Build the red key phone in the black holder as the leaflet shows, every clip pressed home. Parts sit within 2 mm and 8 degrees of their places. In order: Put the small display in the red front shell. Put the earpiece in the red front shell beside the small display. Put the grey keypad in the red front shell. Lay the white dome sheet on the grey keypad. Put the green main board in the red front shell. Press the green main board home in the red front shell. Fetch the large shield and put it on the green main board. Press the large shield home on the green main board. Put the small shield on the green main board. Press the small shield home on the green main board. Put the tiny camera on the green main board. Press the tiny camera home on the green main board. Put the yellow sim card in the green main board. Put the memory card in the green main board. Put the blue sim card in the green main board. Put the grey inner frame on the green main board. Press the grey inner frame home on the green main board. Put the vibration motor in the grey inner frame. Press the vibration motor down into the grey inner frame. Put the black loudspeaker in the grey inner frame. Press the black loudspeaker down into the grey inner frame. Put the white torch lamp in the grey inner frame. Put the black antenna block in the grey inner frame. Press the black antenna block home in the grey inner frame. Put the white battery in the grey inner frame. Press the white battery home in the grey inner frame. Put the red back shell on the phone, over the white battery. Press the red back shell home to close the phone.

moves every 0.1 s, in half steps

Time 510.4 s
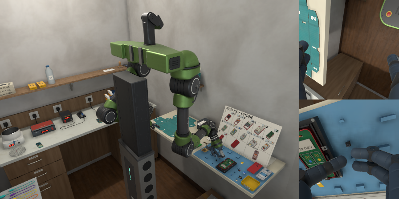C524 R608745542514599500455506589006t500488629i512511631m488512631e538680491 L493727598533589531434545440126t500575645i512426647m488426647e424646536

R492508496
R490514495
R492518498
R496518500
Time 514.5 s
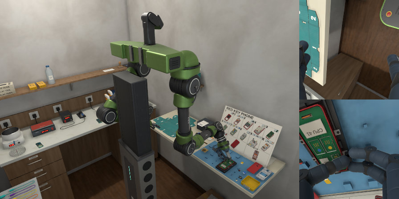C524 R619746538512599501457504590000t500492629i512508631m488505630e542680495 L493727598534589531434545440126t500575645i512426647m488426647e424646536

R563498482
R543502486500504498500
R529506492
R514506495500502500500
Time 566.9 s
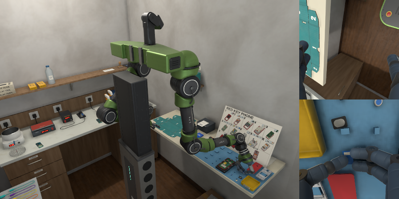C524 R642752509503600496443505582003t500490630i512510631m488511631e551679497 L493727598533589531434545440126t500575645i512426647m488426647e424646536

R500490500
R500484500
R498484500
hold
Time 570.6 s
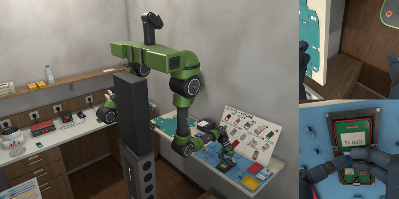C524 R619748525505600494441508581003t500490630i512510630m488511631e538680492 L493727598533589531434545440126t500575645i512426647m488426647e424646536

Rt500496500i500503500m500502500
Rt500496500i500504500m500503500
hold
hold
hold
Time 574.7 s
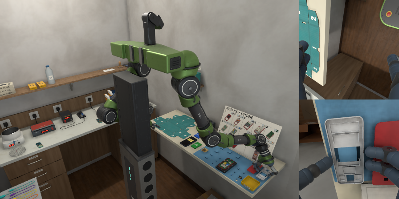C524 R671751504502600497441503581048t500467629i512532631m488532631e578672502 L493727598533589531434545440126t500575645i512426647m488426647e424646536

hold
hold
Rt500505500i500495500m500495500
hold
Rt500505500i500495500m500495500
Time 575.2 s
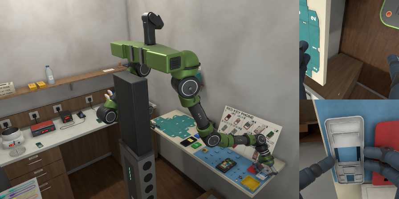C524 R671751504502600497441503581042t500470629i512529631m488529631e578672502 L493727598533589531434545440126t500575645i512426647m488426647e424646536

Rt500505500i500499500m500499500
Rt500505500i500501500
Rt500501499i500499499m500499499
Rt500503498i500496499m500496499
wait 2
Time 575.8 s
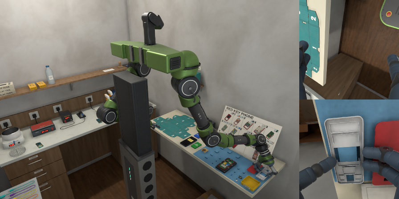C524 R671751504502600497441503580038t500472629i512527630m488527630e578672502 L493727598533589531434545440126t500575645i512426647m488426647e424646536

hold
R498498500
R498494500
R498488500
R496484502
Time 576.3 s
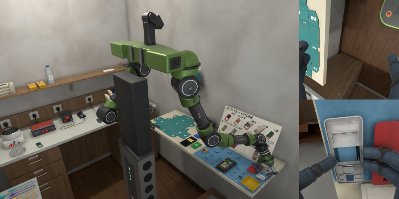C524 R671751504502600497441503581038t500472629i512527630m488527631e578672502 L493727598533589531434545440126t500575645i512426647m488426647e424646536

R486478505
R471476512
R444474525
R422474536
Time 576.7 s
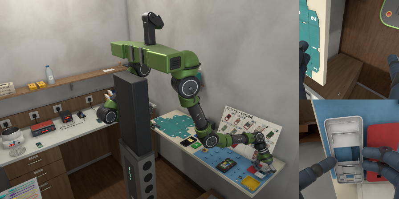C524 R668747506502600497441503580038t500472629i512527630m488527631e574673502 L493727598533589531434545440126t500575645i512426647m488426647e424646536

R399478546
R385480551
R377486555
R373488557
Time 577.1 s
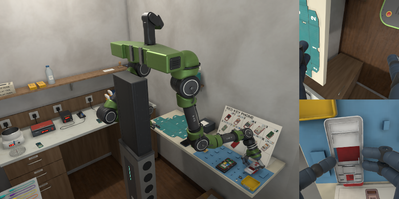C524 R652744513502600497441504580038t500472629i512527630m488527631e559678500 L493727598533589531434545440126t500575645i512426647m488426647e424646536

R373492557
R375494557
R381498555
R391502550
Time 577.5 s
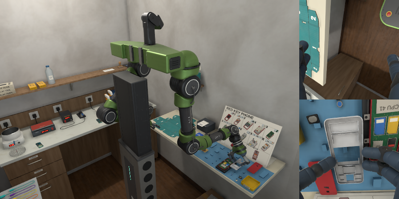C524 R633743522503600497441504580038t500472629i512527630m488527631e546680497 L493727598533589531434545440126t500575645i512426647m488426647e424646536

R409504541
R430506532
R453508521502498502500
R469510514
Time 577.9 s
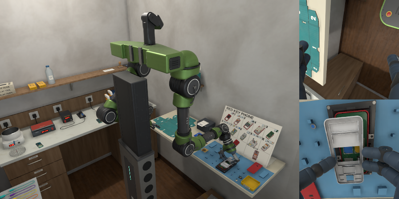C524 R620744527502600497441504580038t500472629i512527630m488527631e539680493 L493727598533589531434545440126t500575645i512426647m488426647e424646536

R484508507
R492506504
hold
hold
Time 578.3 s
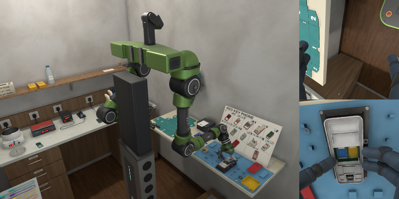C524 R618745528502600498440503580038t500472629i512527630m488527631e539680492 L493727598533589531434545440126t500575645i512426647m488426647e424646536

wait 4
R500500500
hold
hold
R502500500
R502502500502500502500
R500506500
R500508500
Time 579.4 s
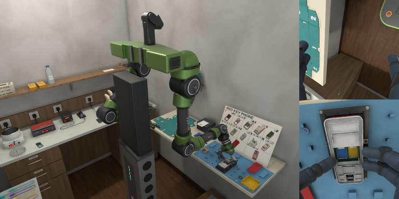C524 R619746528501600498440502580038t500472629i512527630m488527631e539680492 L493727598533589531434545440126t500575645i512426647m488426647e424646536

R500508500
R500508500
hold
Rt500503499i500498499m500498499
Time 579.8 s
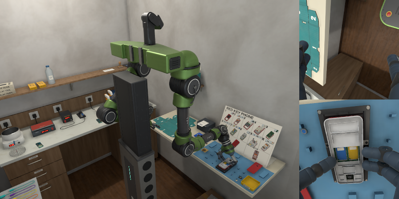C524 R619747528501600499440501580038t500472629i512527630m488527631e539680493 L493727598533589531434545440126t500575645i512426647m488426647e424646536

Rt500501500i500499500m500499500
Rt500499500i500501500m500501500
Rt500498500i500502500m500502500
Rt500496500i500504500m500504500
Rt500497500i500503500m500503500
hold
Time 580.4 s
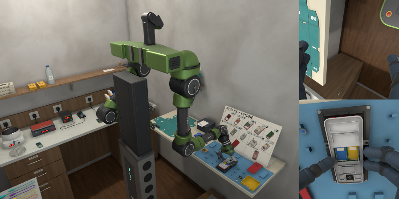C524 R619747528501600499440501580044t500469629i512530631m488530631e539680493 L493727598533589531434545440126t500575645i512426647m488426647e424646536

Ri500501500m500501500
Rm500501500
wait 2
R500494500
R500490500502500500500t500504500i500496500m500496500
R500488498504502502500t500505500i500495500m500495500
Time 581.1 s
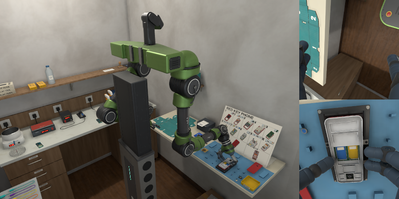C524 R619747528501600499440501580042t500470629i512529631m488529631e539680493 L493727598533589531434545440126t500575645i512426647m488426647e424646536

R500490496i500495500m500495500
R500498496504502502500t500505500i500495500m500495500
R500504496t500505500i500495500m500495500
R500510498502500502500t500501500i500499500m500499500
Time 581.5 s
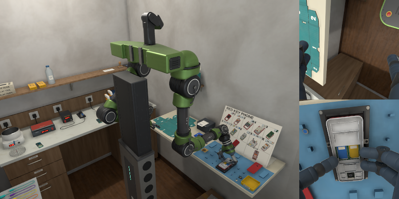C524 R619746528500600501441499581030t500476629i512523630m488523631e539680492 L493727598533589531434545440126t500575645i512426647m488426647e424646536

R500512498t500503499i500497499m500497499
R500514500t500501500i500499500m500499500
R500516500t500503499i500498499m500497499
R500520500t500502500i500498500
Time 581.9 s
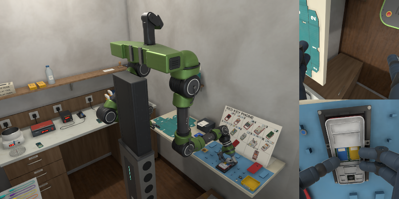C524 R619748528499600501441498580026t500478628i512522629m488522629e539680493 L493727598534589531434545440126t500575645i512426647m488426647e424646536

R500524500t500502500
R500528500
R500530500i500499501m500499501
R500532500
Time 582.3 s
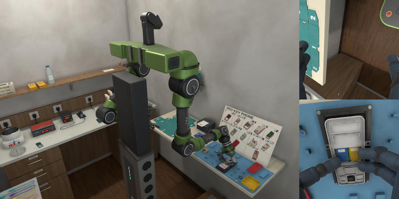C524 R619748528500600501441499581024t500479627i512520628m488520628e539680493 L492727598534589531434546440126t500575645i512426647m488426647e424646536

R500534500
hold
hold
hold
R500520498
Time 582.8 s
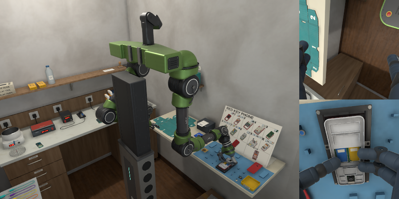C524 R619748528500600502441499581024t500479626i512520627m488520628e539680493 L492727598534589531434546440126t500575645i512426647m488426647e424646536

R500506498t500500502i500501502m500501502
R500496498t500497503i500503503m500503503
R500486498500500502500t500495503i500505503m500505503
R496474498502500502500t500494502i500505502m500505502
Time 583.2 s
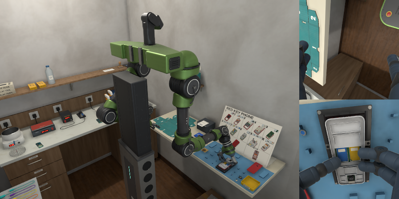C524 R619748528499600501441498580026t500479628i512521629m488521629e539680493 L493727598533589531434545440126t500575645i512426647m488426647e424646536

R490464493506500504500t500493503i500505502m500505502
R481462489508500506500t500496501i500502500m500502500
R475468485512500509500t500499500
R477484487510500507500
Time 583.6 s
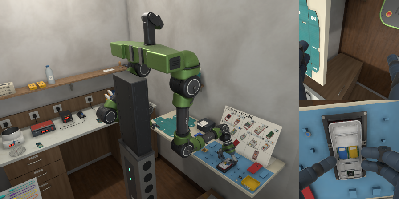C524 R617743527496600505441494580036t500472630i512525631m488525631e537680491 L493726598533589531434545440126t500575645i512426647m488426647e424646536

R485498489508500504500
Rt500501500
R496504496
hold
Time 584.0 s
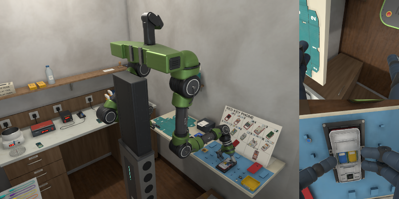C524 R615742525494600508441490580035t500473629i512525630m488525631e534680490 L493726598533589531434545440126t500575645i512426647m488426647e424646536

hold
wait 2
Rt500494506i500506506m500506506
Rt500478515i500520515m500520515
Rt500462516i500537516m500537516
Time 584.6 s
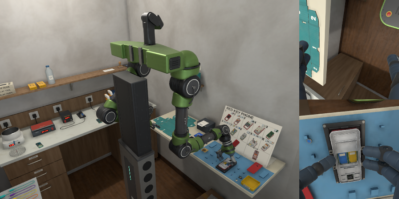C524 R615742525494600508441490580048t500467636i512532637m488532637e534680490 L493727598533589531434545440126t500575645i512426647m488426647e424646536

Rt500461511i500541510m500541510
Rt500474503
Rt500485499i500515499m500515499
hold
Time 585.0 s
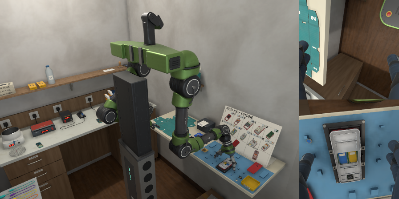C524 R615742525494600508441490580125t500430647i512571647m488571647e534680490 L493727598533589531434545440126t500575645i512426647m488426647e424646536

hold
R488502493506500504500
R479504489512500509500
R473506484513500511500
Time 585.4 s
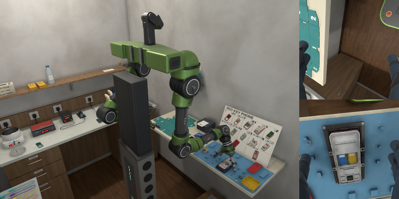C524 R614743525493599510441487580126t500425646i512574646m488574647e533680489 L493727598533589531434545440126t500575645i512426647m488426647e424646536

R475508485512500509500
R483510489
R492512496504500502500
R496514498
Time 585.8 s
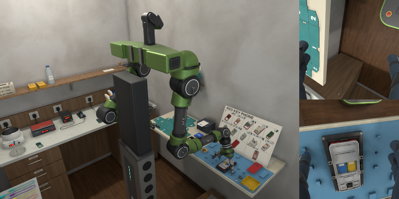C524 R611744523489598515442481579126t500425646i512574646m488574647e531679488 L493727598534589531434545440126t500575645i512426647m488426647e424646536

R498514500
hold
R500506500
hold
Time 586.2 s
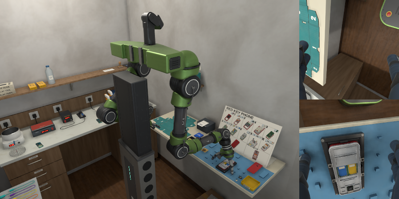C524 R610746523489598515442481579126t500425646i512574646m488574647e531679488 L493727598533589531434545440126t500575645i512426647m488426647e424646536

hold
R502502498
R502502496
R504500494
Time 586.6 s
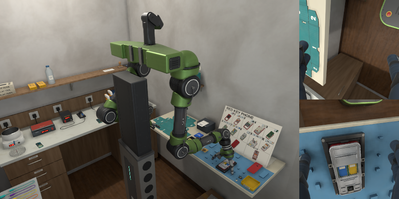C524 R611746523489598515442481579126t500425646i512574646m488574647e531679488 L493727598534589531434545440126t500575645i512426647m488426647e424646536

R506500494
R506500494
R508502492
R508502492
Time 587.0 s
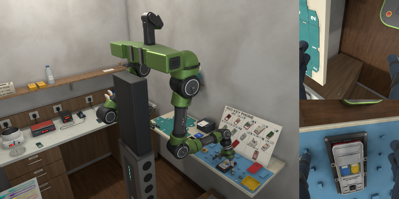C524 R612746522489598515442481579126t500425646i512574646m488574647e531679489 L493727598534589531434545440126t500575645i512426647m488426647e424646536

R510502493t500500499
R510500493
R510500495
R508500494
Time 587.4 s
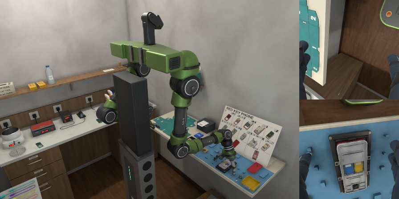C524 R613746520489598515442481579126t500425645i512574646m488574647e532680489 L493727598534589531434545440126t500575645i512426647m488426647e424646536

R506500496t500499500
R504500498
hold
hold
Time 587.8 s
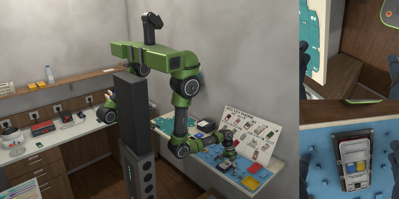C524 R614746520489598515442481579126t500424645i512574646m488574647e532680490 L493727598533589531434545440126t500575645i512426647m488426647e424646536

hold
R498500498
R496502496
R494502498
R492502504
R489500509
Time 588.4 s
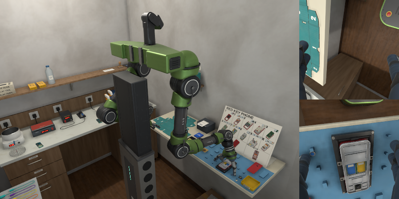C524 R613746520489598515442481579126t500424645i512574646m488574647e531680489 L493727598533589531434545440126t500575645i512426647m488426647e424646536

R487500513
R485498517
R485498519
R487498515
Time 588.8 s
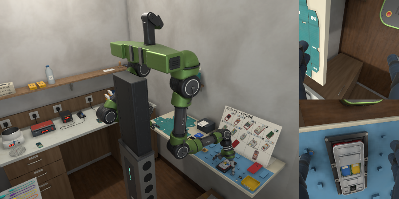C524 R611746522489598515442481579126t500424645i512574646m488574647e531679489 L493727598533589531434545440126t500575645i512426647m488426647e424646536

hold
R498496502
R502492496
R506486492
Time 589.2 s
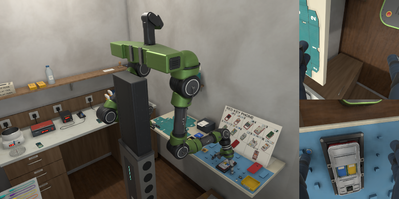C524 R610746523489598515442481579126t500424645i512574646m488574647e531679488 L493727598533589531434545440126t500575645i512426647m488426647e424646536

R509482490
R506484492
hold
hold
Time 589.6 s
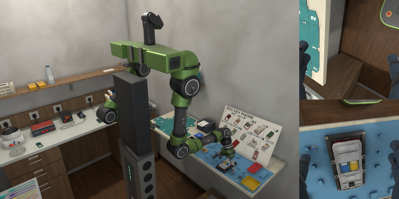C524 R612743522489598515442481579126t500424645i512574646m488574647e531679489 L493727598533589531434545440126t500575645i512426647m488426647e424646536

hold
hold
R495502512
R493506524
R491512525
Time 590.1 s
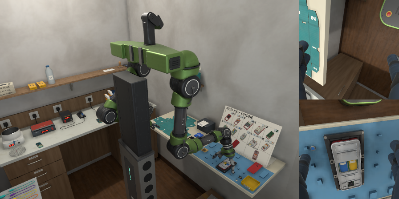C524 R611743523489598515442481579126t500424645i512574646m488574647e531679489 L493727598533589531434545440126t500575645i512426647m488426647e424646536

R495514518
R498514508
R500512502
hold
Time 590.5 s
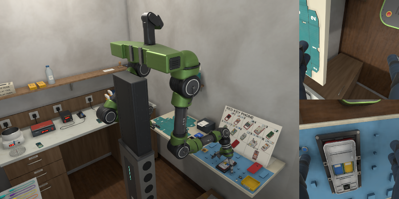C524 R610745525489598515442481579126t500424645i512574646m488574647e532680489 L493727598533589531434545440126t500575645i512426647m488426647e424646536

hold
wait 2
R496500500
R492500498
R488500493
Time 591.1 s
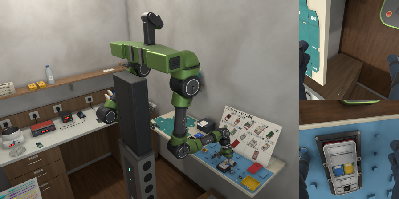C524 R610746525489598515442481579126t500424645i512574646m488574647e531679489 L493727598533589531434545440126t500575645i512426647m488426647e424646536

R484500491
R484500491
R484500491
R484500491
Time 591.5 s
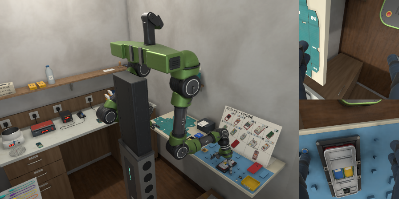C524 R608746524489598516441481579126t500424645i512574646m488574647e529679487 L493727598533589531434545440126t500575645i512426647m488426647e424646536

R483500489t500501501
hold
hold
R488496493
